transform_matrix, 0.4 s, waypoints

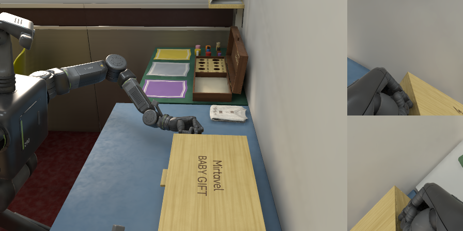R 660 -344 892, 57 81 -12, 82 -57 0, 0, tips 21 44 80, 17 46 124, 6 43 75, -10 40 66, -23 39 60. L 663 159 892, 51 -84 -21, -86 -45 -25, 0, tips 21 -44 80, 19 -40 121, 6 -43 74, -10 -40 66, -22 -38 60. Base. Camera 671 -940 1561, -8 88 -47, 100 8 -1
right matrix: 0.069 0.818 0.571 0.660 0.099 -0.575 0.812 -0.344 0.993 0.000 -0.121 0.892; gripper: 0.000; thumb: 0.021 0.044 0.080; index: 0.017 0.046 0.124; middle: 0.006 0.043 0.075; ring: -0.010 0.040 0.066; little: -0.023 0.039 0.060
left matrix: -0.115 -0.855 0.505 0.663 -0.309 -0.453 -0.837 0.159 0.944 -0.253 -0.212 0.892; gripper: 0.000; thumb: 0.021 -0.044 0.080; index: 0.019 -0.040 0.121; middle: 0.006 -0.043 0.074; ring: -0.010 -0.040 0.066; little: -0.022 -0.038 0.060
base: 0.000 0.000 0.000

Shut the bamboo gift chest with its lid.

right matrix: 0.073 0.822 0.565 0.661 0.098 -0.569 0.816 -0.339 0.993 -0.004 -0.122 0.884; index: 0.017 0.044 0.123; little: -0.022 0.038 0.060
left matrix: -0.115 -0.861 0.495 0.661 -0.312 -0.442 -0.841 0.152 0.943 -0.252 -0.218 0.885; index: 0.019 -0.037 0.119; middle: 0.007 -0.043 0.074; ring: -0.010 -0.040 0.067; little: -0.022 -0.039 0.059
